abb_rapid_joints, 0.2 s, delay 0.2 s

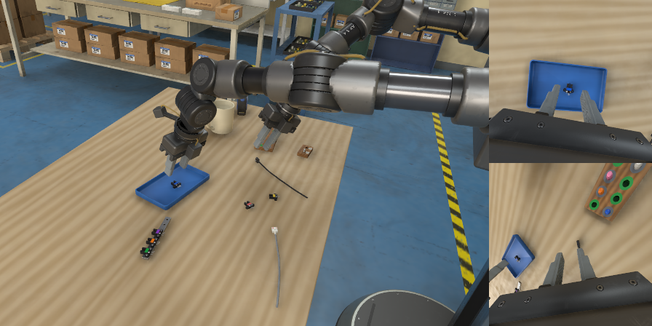R joints 97 -9 -127 70 -41 -2 -148, 637 70 67, 37 22 -90, -53 -75 -40, 26. L joints 87 13 -117 27 -53 20 104, 776 305 65, 33 -7 -94, -21 -98 0, 40. Torso joints 729. Camera 281 974 616, 35 -77 -54, -89 -46 8
T_ROB_R: MoveAbsJ [96.8,-9.3,-126.5,70.1,-40.9,-2.2,-147.6], vmax, fine, tool0;
T_ROB_R: g_MoveTo 26.1;
T_ROB_L: MoveAbsJ [86.6,12.8,-117.5,26.6,-52.6,20.0,103.6], vmax, fine, tool0;
T_ROB_L: g_MoveTo 39.8;
Set_torso [729.1];

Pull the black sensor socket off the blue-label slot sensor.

T_ROB_R: MoveAbsJ [104.1,-7.0,-122.9,76.5,-44.8,0.2,-144.6], vmax, fine, tool0;
T_ROB_L: MoveAbsJ [94.1,17.5,-115.1,37.7,-58.1,17.0,106.0], vmax, fine, tool0;
